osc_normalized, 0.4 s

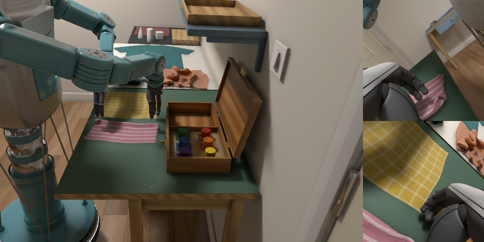R 506 5 44, -1 -31 -95, 18 94 -31, 54, tips 15 14 124, 21 87 124, 4 80 125. L 300 15 43, -1 -31 -95, -11 95 -31, 57, tips 15 -8 124, 21 -79 125, 4 -79 125. Base. Camera 531 -979 583, 7 86 -50, 100 -6 5

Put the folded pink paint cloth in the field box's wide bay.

[-0.117, -0.140, 0.114, 0.090, -0.048, -0.298, -0.05, 0.000, 0.000, 0.000, 0.000, -0.026, 0.005, 0.000, 0.000, 0.000, 0.122, 0.003, 0.117, 0.101, 0.045, 0.294, -0.06, -0.002, -0.019, 0.002, 0.000, 0.000, 0.000, 0.000, 0.000, 0.000, 0.000, 0.000, 0.000]
